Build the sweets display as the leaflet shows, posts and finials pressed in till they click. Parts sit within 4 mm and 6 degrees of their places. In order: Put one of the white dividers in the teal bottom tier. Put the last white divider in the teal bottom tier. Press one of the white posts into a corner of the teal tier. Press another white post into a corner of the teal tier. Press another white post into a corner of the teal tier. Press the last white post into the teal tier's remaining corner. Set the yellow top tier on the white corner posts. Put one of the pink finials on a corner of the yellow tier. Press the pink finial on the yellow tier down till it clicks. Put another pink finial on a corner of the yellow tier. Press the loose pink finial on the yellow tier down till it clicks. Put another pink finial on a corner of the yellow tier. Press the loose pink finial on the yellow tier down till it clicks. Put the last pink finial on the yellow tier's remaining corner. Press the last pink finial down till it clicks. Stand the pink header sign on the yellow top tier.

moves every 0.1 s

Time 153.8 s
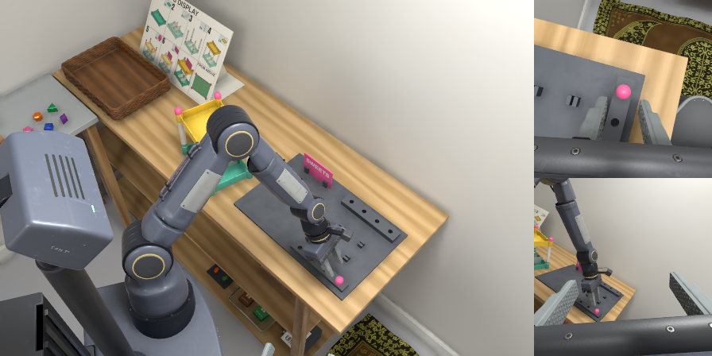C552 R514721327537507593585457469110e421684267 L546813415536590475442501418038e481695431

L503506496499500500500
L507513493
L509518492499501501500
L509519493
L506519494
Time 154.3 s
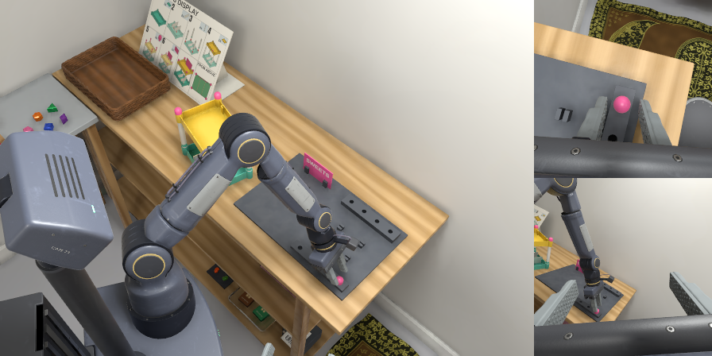C552 R514721327537507593585457469110e421684267 L550821412535590474441499419038e487701431

L503515497
L500509499
hold
hold
L499499499500500500463
hold
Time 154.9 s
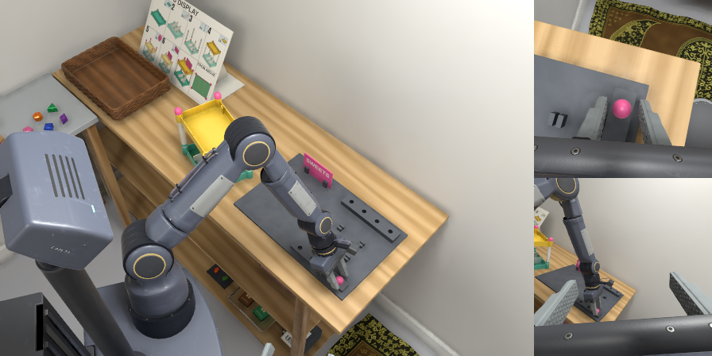C552 R514721327537507593585457469110e421684267 L550825411535590474442499419038e490705432

hold
hold
L499499500
hold
L499497500
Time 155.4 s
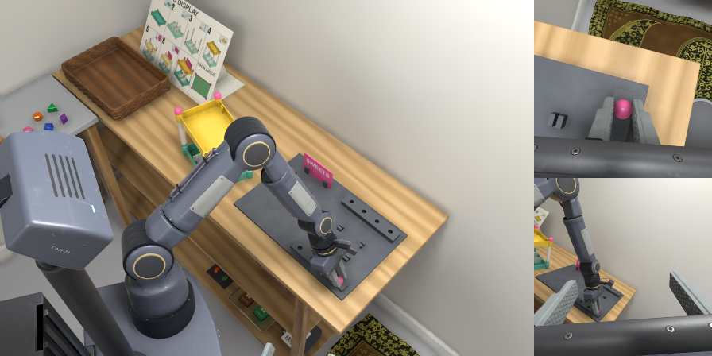C552 R514721327537507593585457469110e421684267 L550825411535590474442499419022e490705432

L499487500e493492500
L498475502e487483496
L494467511500499500500
L489466520500497500500
L482468533500496500500
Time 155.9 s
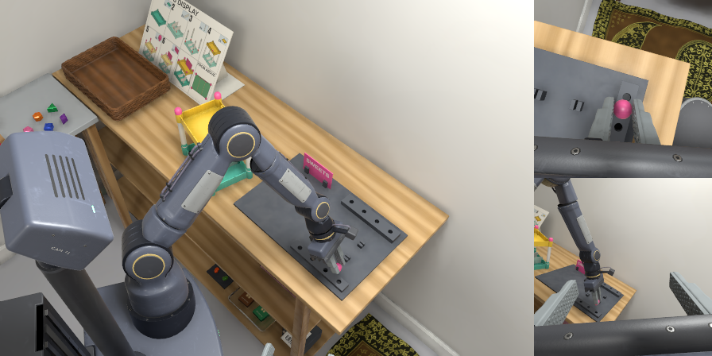C552 R514721326537507593585457469110e421684267 L547811417536590475444499417022e482696431

L476472542500495500500
L472476546500494500500
L469479547500494500500
L467480545500494500500
L465481545500494500500
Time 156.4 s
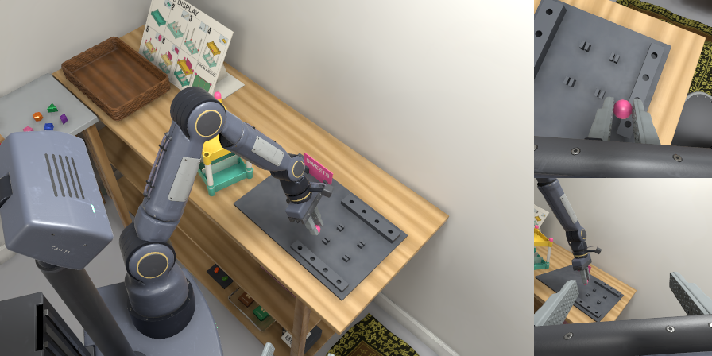C552 R514721327537507593585457469110e421684267 L532800440538590479453499412022e464687436

L463481543500494500500
L461482542500494500500
L460482539500494500500
L459482538500494501500
L457482536500494501500
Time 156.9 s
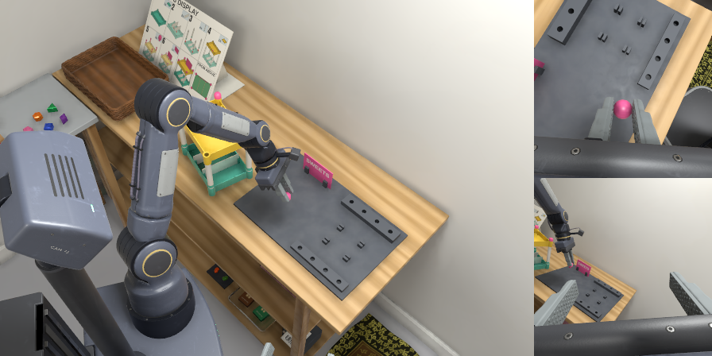C552 R514721327537507593585457469110e421684267 L512790461540590483462499407022e447682437

L455482535500494500500
L454482533500494500500
L453482531500494500500
L452482528500495500500
L451482527500494500500
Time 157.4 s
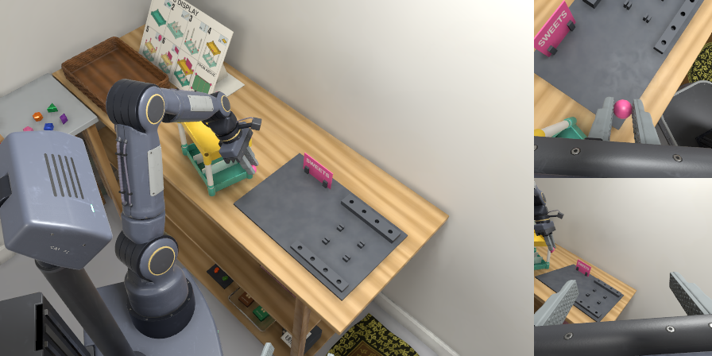C552 R514721327537507593585457469110e421684267 L488781477542590487472499404022e435678433

L450482525500494501500
L448482523500494501500
L446483520500494500500
L447484518500493500500
L448487516500493500500
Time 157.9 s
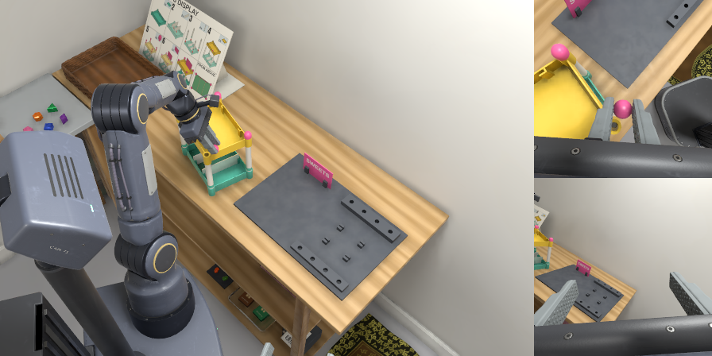C552 R514720327537507593585457469110e421684267 L461772489543590492484499401022e428676429

L451490514501494501500
L464495509500495501500
L476500505500496500500
L489505503
L498507501500499500500
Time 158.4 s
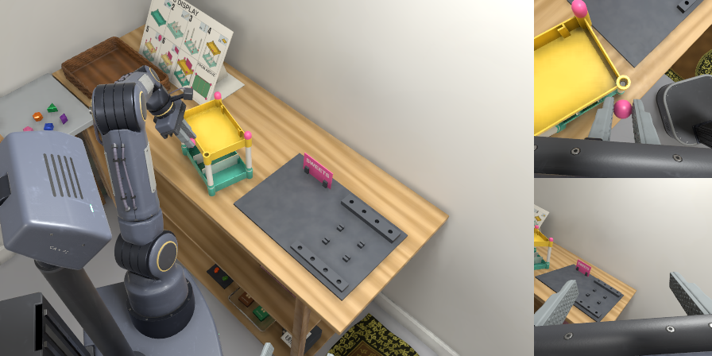C552 R514720327537507593585457469110e421684267 L447772492544590495491499400022e428677430

L503507500
L505506499
hold
hold
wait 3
L501500499
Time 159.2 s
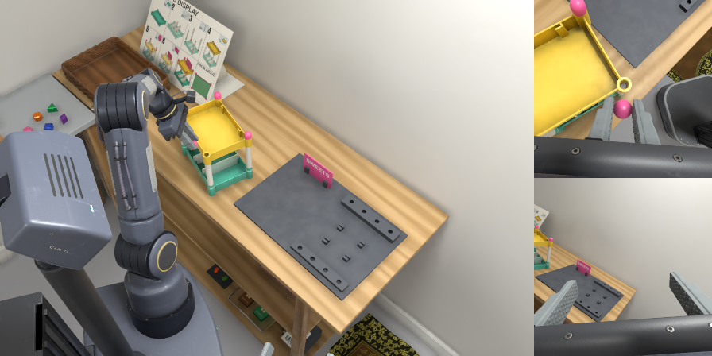C552 R514720327537507593585457469110e421684267 L448774492544590495491499400022e429677431

hold
hold
hold
L511503498
L521506497
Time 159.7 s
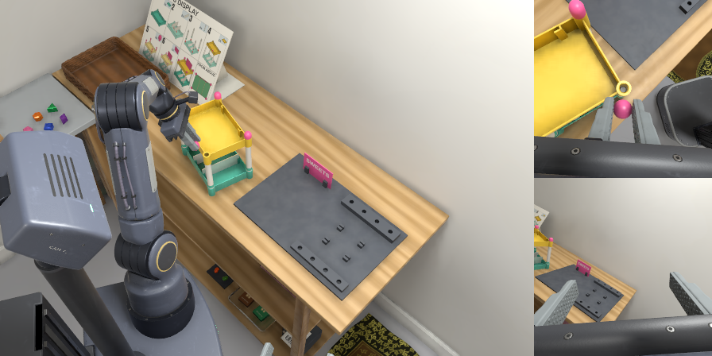C552 R514720327537507593585457469110e421684267 L451775492544590495491499400022e429677431

L522509496
L515511498
L509513498
L503513499500500500510
L500508499500500500509
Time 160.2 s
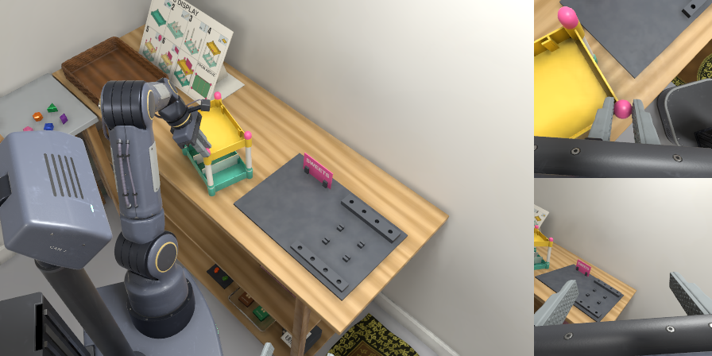C552 R514721327537507593585457469110e421684267 L457781491543590495491499400022e431678434

hold
hold
L500498500
L501493500
L502488499
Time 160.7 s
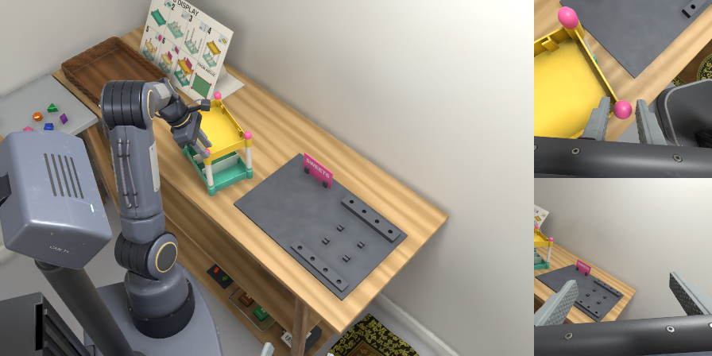C552 R514720327537507593585457469110e421684267 L457780491544590495491499400031e431678434

L503486499
L502488499
L501493499
hold
hold
L500500499500500500470
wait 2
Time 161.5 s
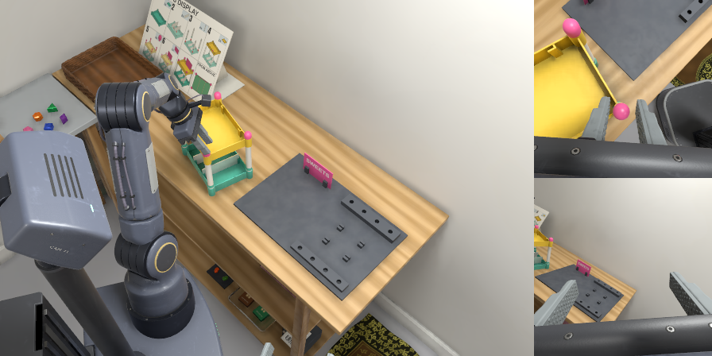C552 R514721327537507593585457469110e421684267 L458776491544590495491499400031e429677431

L500499500
hold
hold
hold
hold
L500500499
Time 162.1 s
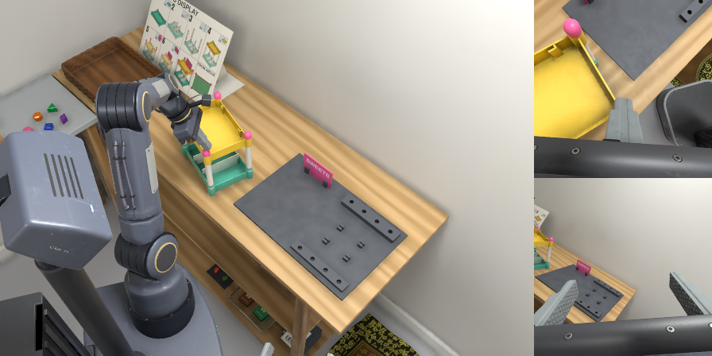C552 R514720327537507593585457469110e421684267 L458776491544590495491499400000e429677431

L500504499
L501507499
L501509499
L501509500
L501512499
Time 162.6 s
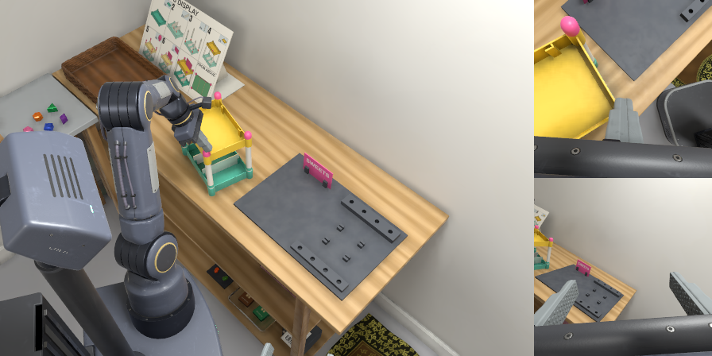C552 R514720326537507593585457469110e421684267 L458778491544590495491499400000e430678432

L502514499
L502515499
L502514500
L501508500
L500502500
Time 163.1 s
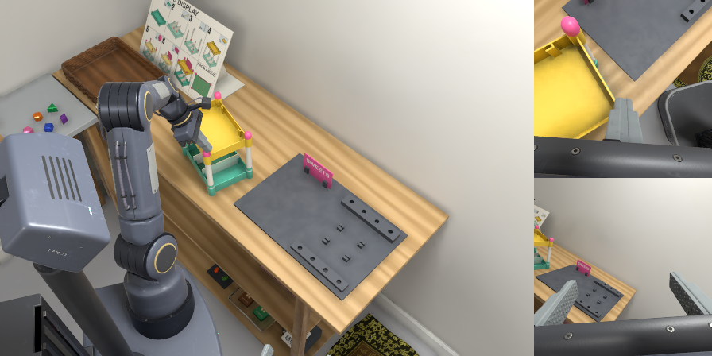C552 R513721326537507593585457469110e421684267 L458778491544590496491500400000e430678432

L500497500
L499493500
L499492499
hold
hold
